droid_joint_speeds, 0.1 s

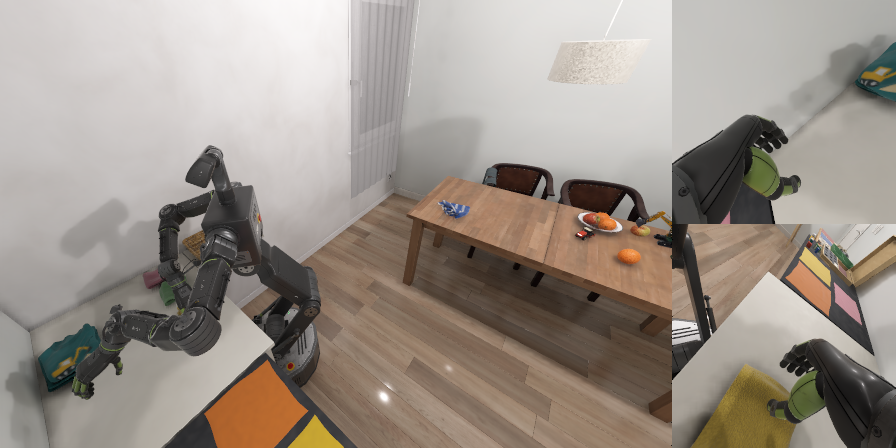R joints 79 2 -110 98 91 -42 -30, 259 133 825, 5 -7 -100, -53 84 -8, 52, tips 15 14 124, 21 80 125, 4 81 125, -13 81 121, -27 82 110. L joints 45 97 -60 126 39 -60 81, 407 460 961, 13 7 -99, -85 -50 -14, 51, tips 15 -14 124, 21 -80 125, 4 -80 125, -13 -80 122, -28 -82 110. Torso joints 437. Base. Camera -252 953 1774, -14 -80 -58, -98 19 -4

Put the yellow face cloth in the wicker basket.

[-0.07, -0.02, -0.03, -0.06, -0.03, 0.03, -0.04, 0.46, 0.000, 0.000, 0.000, 0.000, 0.000, 0.000, 0.000, 0.000, 0.000, 0.000, 0.000, 0.000, 0.000, 0.000, 0.000, 0.00, 0.00, 0.00, 0.00, 0.00, 0.00, 0.00, 0.46, 0.000, 0.000, 0.000, 0.000, 0.000, 0.000, 0.000, 0.000, 0.000, 0.000, 0.000, 0.000, 0.000, 0.000, 0.000, 0.000, 0.000, 0.000, 0.00]
